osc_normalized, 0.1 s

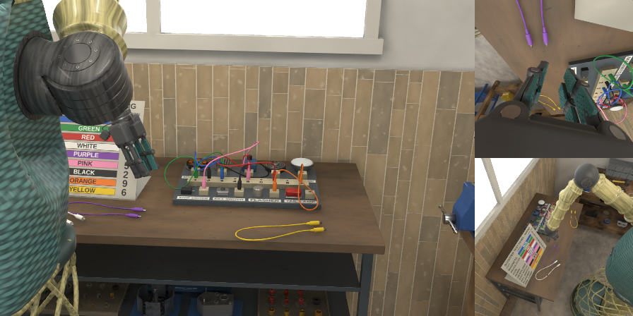R 641 -119 130, -1 -41 -91, 93 -34 14, 32. Base. Camera -932 -658 775, 92 16 -35, 18 -98 2

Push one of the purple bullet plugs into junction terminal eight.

[-0.025, 0.074, -0.026, -0.150, 0.054, 0.071, 0.42, 0.000, 0.000, 0.000]
